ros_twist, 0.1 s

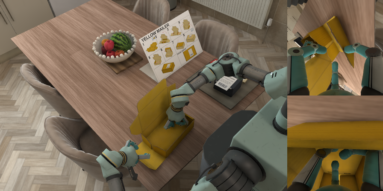R 476 -6 16, 9 10 -99, -90 43 -3, 10, tips 0 1 145, 17 10 108, -16 9 108. L 437 249 83, 8 -65 -75, -9 75 -66, 49, tips 0 34 134, 28 -16 132, -28 -16 133. Base. Camera -47 526 1127, 54 -38 -75, -66 -75 -9

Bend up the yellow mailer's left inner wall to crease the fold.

right_twist: {linear: {x: 0.000, y: 0.000, z: 0.000}, angular: {x: 0.00, y: 0.00, z: 0.00}}
right_gripper: {position: 0.025}
right_thumb: {thumb_x: 0.000, thumb_y: 0.000, thumb_z: 0.000}
right_index: {index_x: 0.000, index_y: 0.000, index_z: 0.000}
right_middle: {middle_x: 0.000, middle_y: 0.000, middle_z: 0.000}
left_twist: {linear: {x: 0.000, y: 0.000, z: 0.000}, angular: {x: 0.00, y: 0.00, z: 0.00}}
left_gripper: {position: 0.049}
left_thumb: {thumb_x: 0.000, thumb_y: 0.000, thumb_z: 0.000}
left_index: {index_x: 0.000, index_y: 0.000, index_z: 0.000}
left_middle: {middle_x: 0.000, middle_y: 0.000, middle_z: 0.000}
cmd_vel: {linear: {x: 0.000, y: 0.000}, angular: {z: 0.00}}
